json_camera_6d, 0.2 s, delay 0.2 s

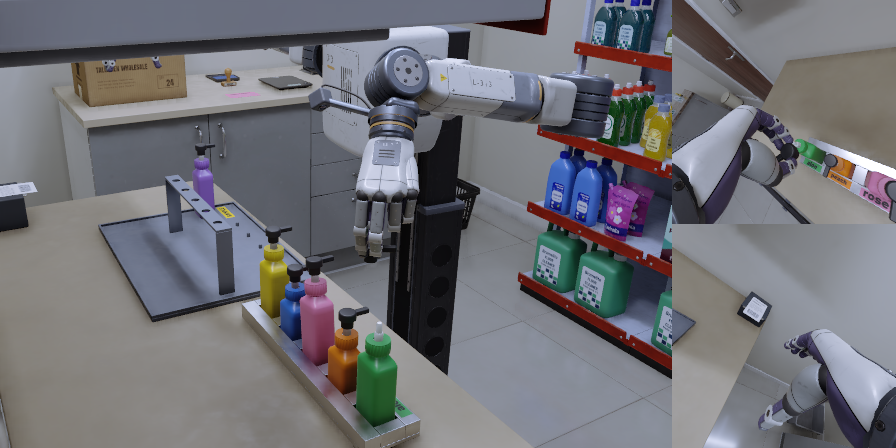R -503 -395 1717, -1 92 39, -90 16 -40, 96, tips 15 -12 123, 21 106 124, 4 106 125, -13 107 122, -28 104 102. L 47 25 915, -2 92 39, 15 -38 91, 18, tips 16 -30 124, 24 -64 125, 6 -63 124, -10 -43 56, -22 -42 51. Base. Camera 640, 1 -92 -39
{"right": {"position": [-0.503, -0.395, 1.717], "rotation": [0.432, 0.358, -0.828, -0.902, 0.157, -0.403], "gripper": 0.096, "thumb": [0.015, -0.012, 0.123], "index": [0.021, 0.106, 0.124], "middle": [0.004, 0.106, 0.125], "ring": [-0.013, 0.107, 0.122], "little": [-0.028, 0.104, 0.102]}, "left": {"position": [0.047, 0.025, 0.915], "rotation": [-0.989, -0.074, 0.127, 0.146, -0.380, 0.914], "gripper": 0.018, "thumb": [0.016, -0.030, 0.124], "index": [0.024, -0.064, 0.125], "middle": [0.006, -0.063, 0.124], "ring": [-0.010, -0.043, 0.056], "little": [-0.022, -0.042, 0.051]}, "base": [0.000, 0.000, 0.000]}

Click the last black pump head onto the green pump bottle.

{"right": {"position": [-0.503, -0.395, 1.717], "rotation": [0.432, 0.358, -0.828, -0.902, 0.157, -0.403], "gripper": 0.096, "thumb": [0.015, -0.012, 0.123], "index": [0.021, 0.106, 0.124], "middle": [0.004, 0.106, 0.125], "ring": [-0.013, 0.107, 0.122], "little": [-0.028, 0.104, 0.102]}, "left": {"position": [0.056, 0.072, 0.879], "rotation": [-0.936, 0.127, -0.330, -0.353, -0.360, 0.864], "gripper": 0.004, "thumb": [0.017, -0.048, 0.118], "index": [0.022, -0.054, 0.122], "middle": [0.006, -0.055, 0.121], "ring": [-0.011, -0.043, 0.055], "little": [-0.021, -0.041, 0.051]}, "base": [0.000, 0.000, 0.000]}
